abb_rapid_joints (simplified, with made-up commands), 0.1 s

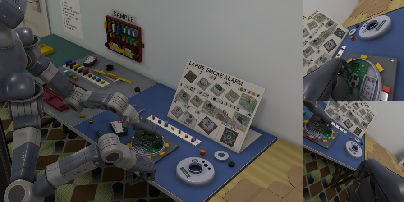R joints 93 59 -68 101 75 -80 -22, 423 -413 115, 0 0 -100, 94 34 0, 11, tips 17 28 106, 17 65 108, 6 43 74, -10 40 66, -21 39 60. L joints -14 42 -43 76 1 -80 46, 525 -103 16, 2 -2 -100, -99 17 -2, 27, tips 16 -18 107, 16 -74 108, 7 -45 63, -10 -43 56, -22 -42 51. Torso joints 551. Base. Camera 209 -1402 1070, 21 82 -53, 97 -25 -1
T_ROB_R: MoveAbsJ [92.6,58.9,-67.9,101.2,74.9,-80.3,-21.8], v10, fine, tool0;
T_ROB_R: g_MoveTo 11.0;
T_ROB_R: Set_thumb [17.1,28.2,105.9];
T_ROB_R: Set_index [17.5,65.1,107.5];
T_ROB_R: Set_middle [6.1,43.4,74.0];
T_ROB_R: Set_ring [-9.9,40.2,65.9];
T_ROB_R: Set_little [-21.5,39.3,59.8];
T_ROB_L: MoveAbsJ [-13.9,41.5,-42.6,76.0,0.8,-79.7,46.3], v10, fine, tool0;
T_ROB_L: g_MoveTo 26.8;
T_ROB_L: Set_thumb [15.6,-17.8,106.7];
T_ROB_L: Set_index [16.3,-74.2,107.9];
T_ROB_L: Set_middle [6.5,-45.0,62.8];
T_ROB_L: Set_ring [-10.1,-42.5,55.8];
T_ROB_L: Set_little [-22.0,-42.2,50.6];
Set_torso [550.8];
Set_base [0.0,0.0,0.0];

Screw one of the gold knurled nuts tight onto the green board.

T_ROB_R: g_MoveTo 11.1;
T_ROB_R: Set_thumb [17.0,28.0,106.0];
T_ROB_R: Set_index [17.5,64.4,107.4];
T_ROB_R: Set_middle [5.7,43.5,73.9];
T_ROB_R: Set_ring [-9.9,39.9,65.8];
T_ROB_R: Set_little [-21.3,39.3,59.9];
T_ROB_L: MoveAbsJ [-13.2,42.5,-42.7,77.8,1.8,-81.9,45.7], v80, fine, tool0;
T_ROB_L: g_MoveTo 27.7;
T_ROB_L: Set_thumb [16.1,-17.6,106.8];
T_ROB_L: Set_index [15.8,-74.2,107.9];
T_ROB_L: Set_middle [6.6,-44.5,64.3];
T_ROB_L: Set_ring [-10.6,-42.0,56.4];
T_ROB_L: Set_little [-21.6,-42.2,50.4];
Set_base [-0.2,-0.1,0.0];
